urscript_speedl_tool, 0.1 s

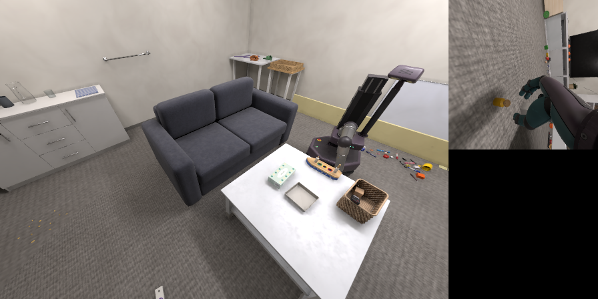R 1122 1367 783, -28 82 -50, 87 0 -49, 41, tips 15 19 124, 24 75 125, 6 75 125, -10 40 66, -22 39 60. Base. Camera 1475, -2 67 74, 100 3 0

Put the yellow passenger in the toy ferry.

speedl(in_tool([0.042, 0.015, 0.105, 0.00, 0.00, 0.00]), a=5)
rq_move(162)
set_thumb([0.000, 0.000, 0.000])
set_index([0.000, 0.030, 0.000])
set_middle([0.000, 0.030, 0.000])
set_ring([0.000, 0.000, 0.000])
set_little([0.000, 0.000, 0.000])
set_base([0.000, 0.000, 0.00])
